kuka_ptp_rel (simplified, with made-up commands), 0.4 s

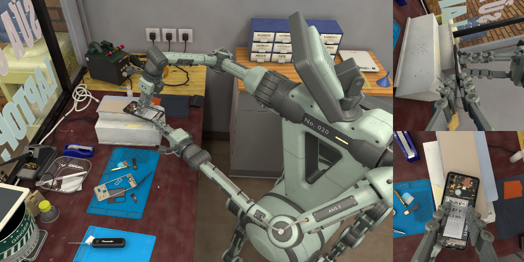R joints -53 64 76 120 -114 108 68, 313 -606 163, 12 -31 -94, -94 -35 0, 32. L joints 50 -22 -89 71 53 -3 87, 316 -520 137, -3 -100 -1, 0 -1 100, 6. Torso joints 255. Camera 790 231 910, -49 -55 -68, -75 66 0

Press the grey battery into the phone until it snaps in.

R: PTP_REL {A1 -0.15, A2 -0.19, A3 -0.83, A4 -0.13, A5 -0.40, A6 -0.87, A7 0.06}
R: GRIP(31.7)
L: PTP_REL {A1 0.13, A2 -0.08, A3 -0.10, A4 -0.16, A5 0.12, A6 0.08, A7 0.08}
L: GRIP(0.5)
